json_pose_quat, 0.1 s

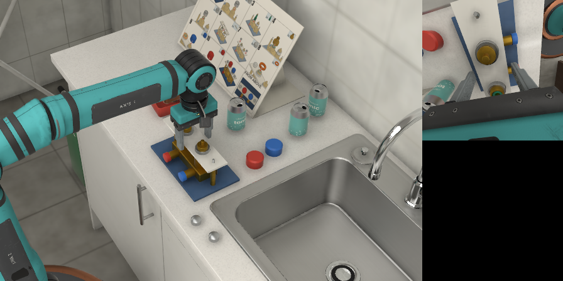R 503 201 97, 0 0 -100, -92 -39 0, 72. Camera 318 -1035 1335, 13 70 -71, 99 -17 2
{"arm": {"position": [0.503, 0.201, 0.097], "rotation": [0.001, -0.833, 0.553, 0.000], "gripper": 0.072}}

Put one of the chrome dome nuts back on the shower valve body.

{"arm": {"position": [0.503, 0.200, 0.113], "rotation": [0.002, -0.833, 0.553, 0.000]}}
